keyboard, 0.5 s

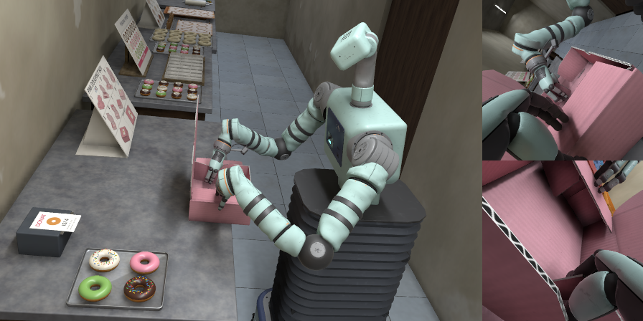R -5 860 1436, -25 97 6, -26 -1 -97, 0, tips 13 29 105, 18 39 104, 4 40 104. L 37 791 1214, -17 96 21, 5 22 -98, 46, tips 13 -10 104, 18 -69 105, 3 -69 106. Base. Camera 1676, 6 47 88, 99 -13 0

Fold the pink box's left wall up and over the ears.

L> f8 x2 index 0 1 0 middle 1 0 -1
